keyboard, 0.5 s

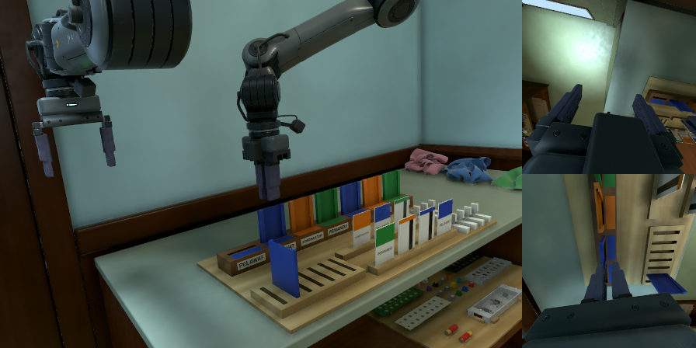R 0 199 771, 0 100 0, 68 0 -73, 15. L -340 90 678, 0 100 0, 82 0 57, 94. Base. Camera 349, -2 20 98, 100 9 0

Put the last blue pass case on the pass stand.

R> d7 r1 s113 q52
